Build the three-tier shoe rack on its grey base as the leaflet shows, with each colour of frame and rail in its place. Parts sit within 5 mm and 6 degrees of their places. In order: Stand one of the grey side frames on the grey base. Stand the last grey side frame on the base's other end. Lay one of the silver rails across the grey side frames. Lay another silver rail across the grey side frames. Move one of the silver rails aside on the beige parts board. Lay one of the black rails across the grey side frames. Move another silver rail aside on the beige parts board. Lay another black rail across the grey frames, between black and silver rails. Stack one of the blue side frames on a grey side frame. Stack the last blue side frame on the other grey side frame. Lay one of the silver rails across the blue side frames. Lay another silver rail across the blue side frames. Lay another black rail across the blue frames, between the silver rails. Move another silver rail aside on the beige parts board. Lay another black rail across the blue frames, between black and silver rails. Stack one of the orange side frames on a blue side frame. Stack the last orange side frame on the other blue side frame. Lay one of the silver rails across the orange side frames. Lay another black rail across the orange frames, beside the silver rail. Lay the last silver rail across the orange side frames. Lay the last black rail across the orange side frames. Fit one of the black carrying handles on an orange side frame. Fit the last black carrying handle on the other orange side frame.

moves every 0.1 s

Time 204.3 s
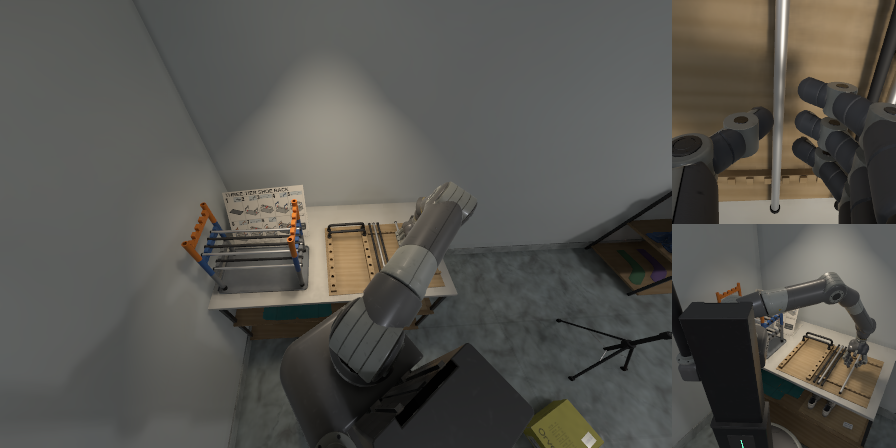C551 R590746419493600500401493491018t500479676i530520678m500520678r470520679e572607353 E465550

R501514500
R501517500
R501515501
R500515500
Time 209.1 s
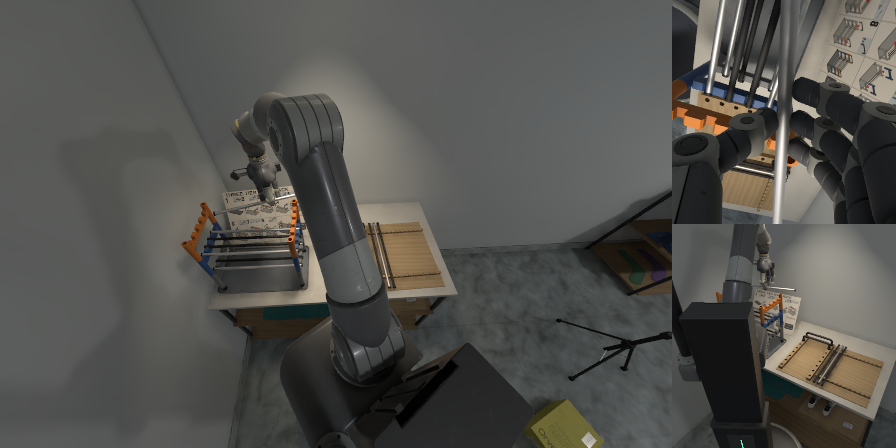C551 R430655408500600501469499595007t500484676i530514678m500514678r470514678e485546333 E465550

R447507496500517501500
R450508497500516501500
R460507498500514500500
R471505498500510500500
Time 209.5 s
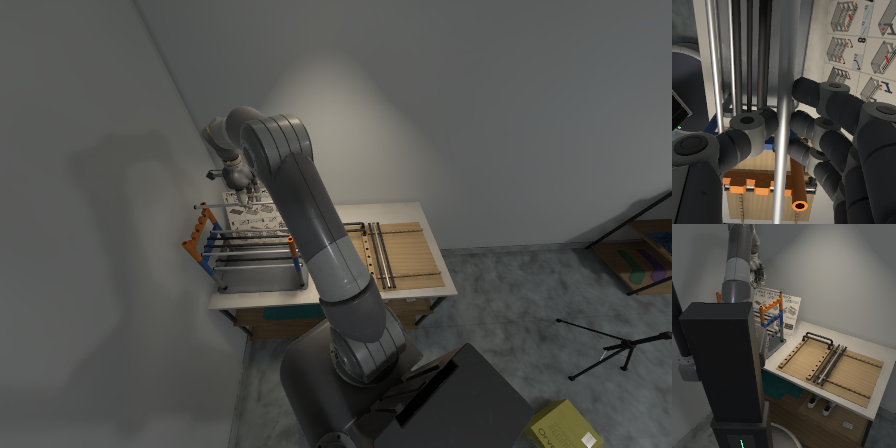C551 R412657407500600500490500600007t500484676i530514678m500514678r470514678e472555336 E465550

R485502499
R497500500500501501500
hold
hold
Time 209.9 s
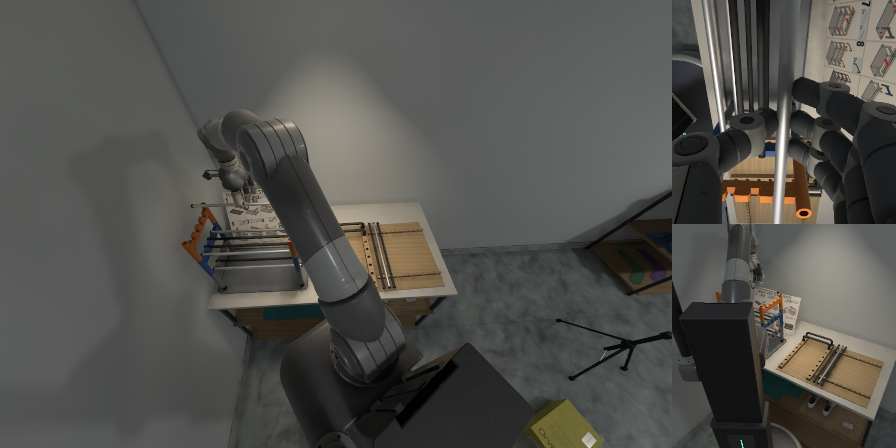C551 R408658407500600500494500600007t500484676i530514678m500514678r470514678e469557337 E465550

R499511499
R499521499
R500525500
R501522501
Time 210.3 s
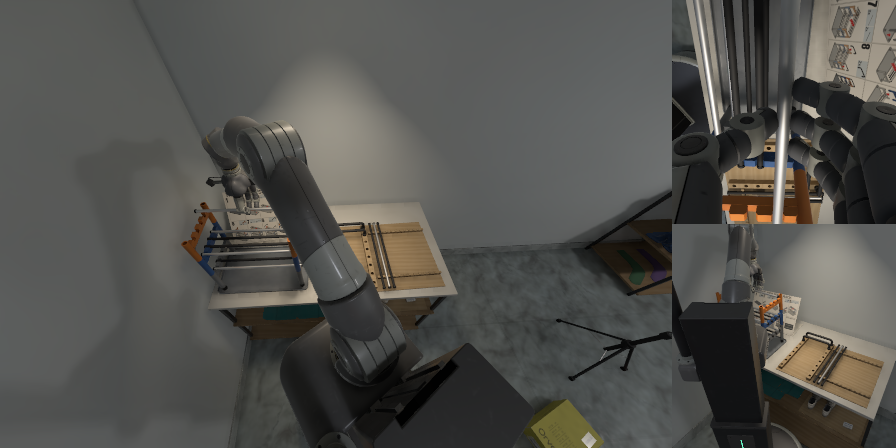C551 R408667407500600500494500600007t500484676i530514678m500514678r470514678e469559338 E465550

R501519500
R500517500
R500510500
hold
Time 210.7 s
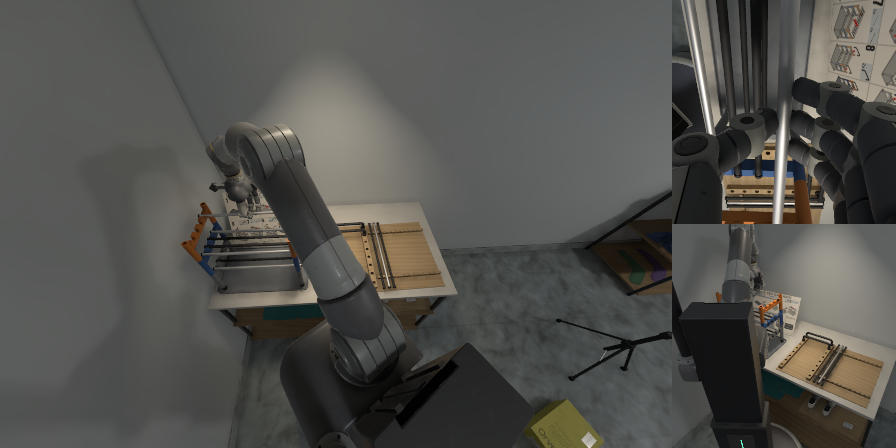C551 R408672407500600500494500600007t500484676i530514678m500514678r470514678e467562340 E465550

hold
hold
R499496500
R498491500
R497497500
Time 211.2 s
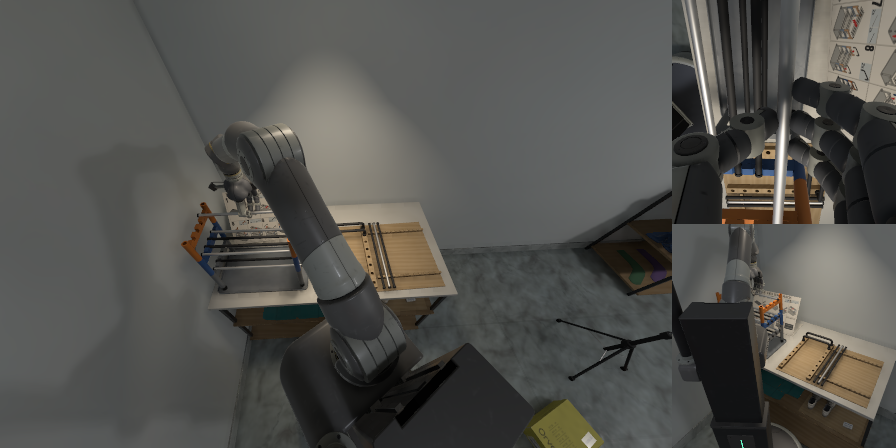C551 R407670407500600500494500600007t500484676i530514678m500514678r470514678e468561339 E465550

R499507500
R500509500
hold
hold
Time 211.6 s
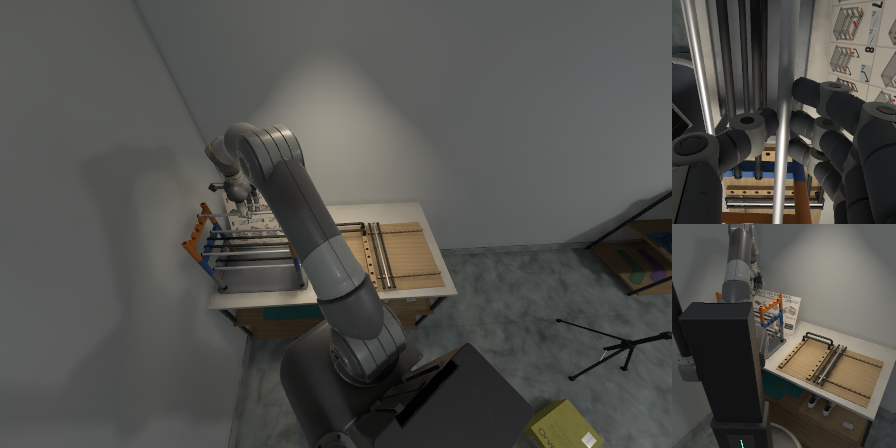C551 R407672407500600500494500600007t500484676i530514678m500514678r470514678e467562340 E465550

hold
R500496500
R501491500
R503493500
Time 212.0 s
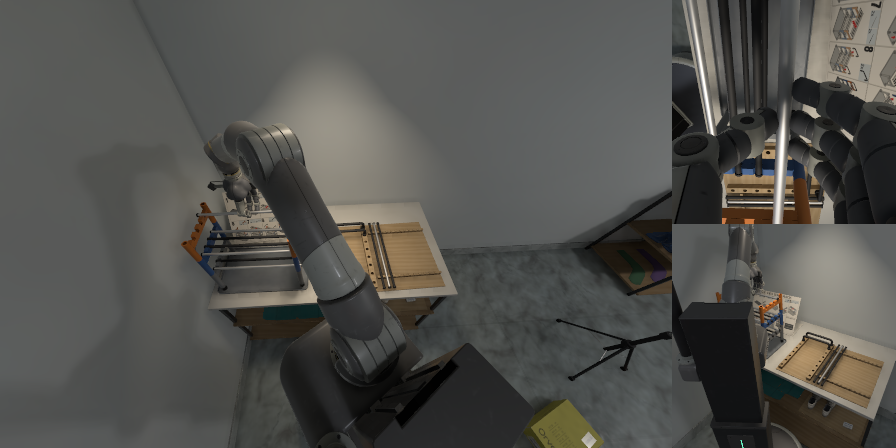C551 R407670407500600500494500600007t500484676i530514678m500514678r470514678e467561339 E465550

R505499500
R504506500
R501509501
R500507500
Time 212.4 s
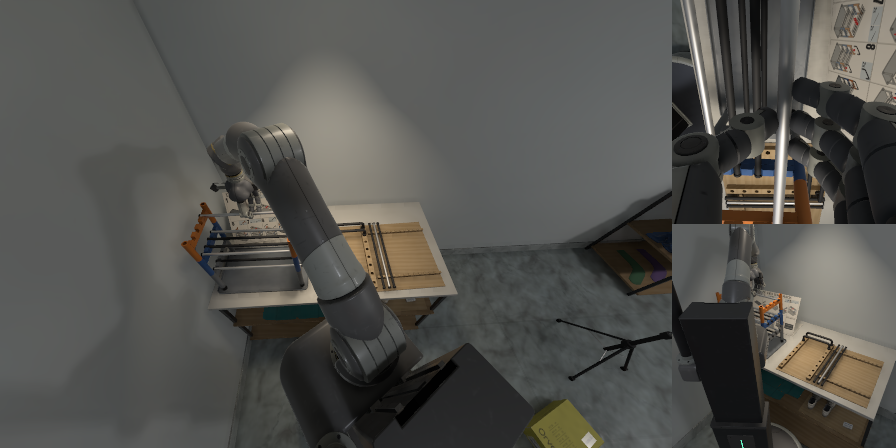C551 R408672407500600500494500600007t500484676i530514678m500514678r470514678e468561340 E465550

hold
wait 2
Rt500511496i500494498m500494498r500494498
Rt500504498i500498499m500498499r500498499
Rt500499500i500501500m500501500r500501500
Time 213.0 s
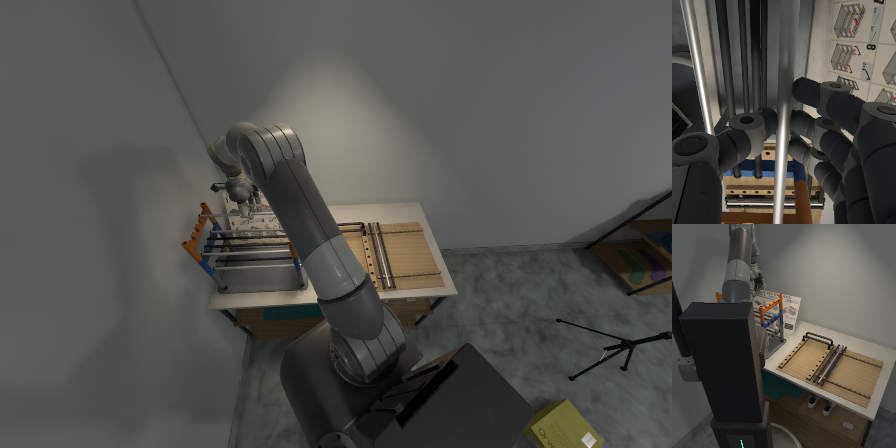C551 R408672407500600500494500600009t500483676i530515678m500515678r470515679e468561340 E465550

Rt500498500i500502500m500502500r500502500
Rt500497500i500503500m500503500r500503500
Rt500496500i500504500m500504500r500504500
hold
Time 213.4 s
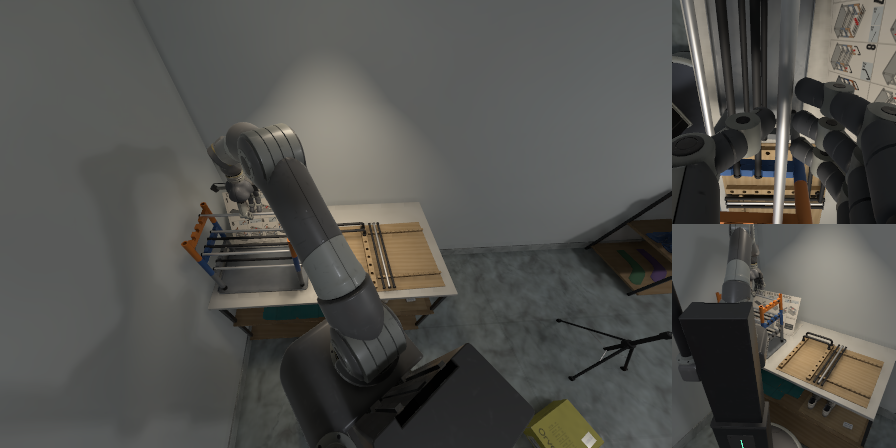C551 R408672407500600500494500600015t500480676i530518678m500518678r470518679e468561340 E465550

Rr500503500
hold
Ri500501500
R500498500
R500488500
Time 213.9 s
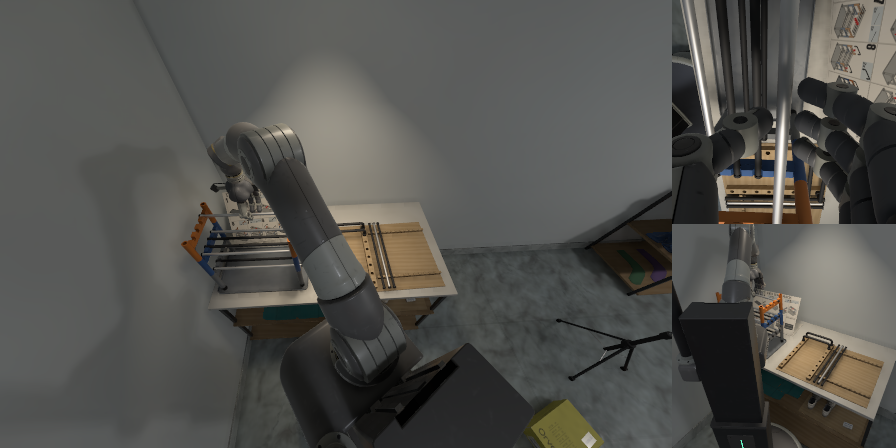C551 R408672407500600500494500600018t500478676i530520678m500520678r470520679e468561340 E465550

R502477500
R507468500500499500500
R515466500501497500500t500501500m500499500r500498500
R531471502501494500500t500504499i500498500m500498500r500497499
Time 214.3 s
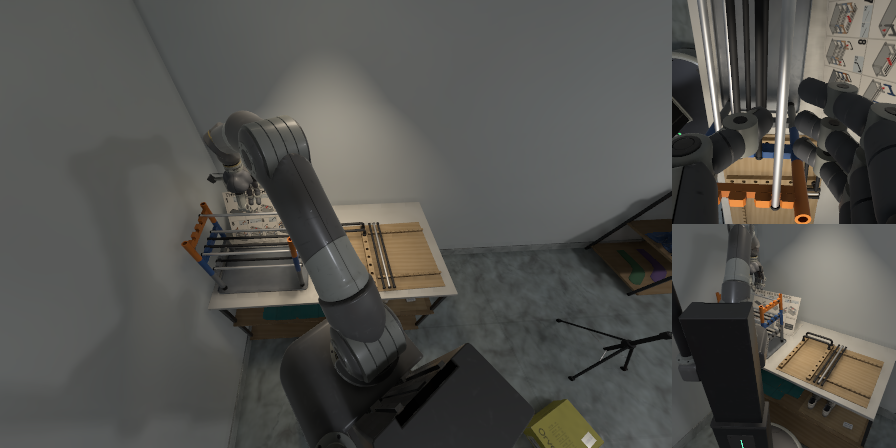C551 R412660407499600501492499600018t500478676i530520678m500520678r470520679e472555336 E465550

R546480502501491500500t500502500
R554488503501490500500t500501500
R555494503502490500500
R555500503502490500500e533482492
